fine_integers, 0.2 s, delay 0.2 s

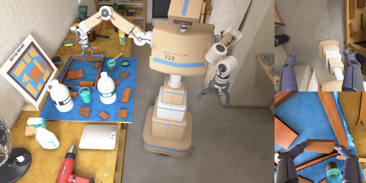R -3 -750 101, 0 0 -100, -94 35 0, 71, tips 0 -46 146, 0 42 146. L 470 199 284, 0 0 -100, 0 -100 0, 126, tips 0 75 146, 0 -74 147. Base. Camera 1206 -31 1056, -67 -17 -72, -22 98 -3
-337,-75024,10124,17863,-25822,67,7139,0,-4624,14583,0,4175,14635,46988,19894,28424,-31396,16,55,12610,0,7454,14602,0,-7407,14654,0,0,0

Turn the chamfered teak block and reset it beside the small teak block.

-2932,-73570,10524,12128,-28947,-55,5655,0,-2787,14391,0,1696,14149,46963,19864,28438,-31408,20,34,12610,0,7454,14602,0,-7408,14654,0,2,1
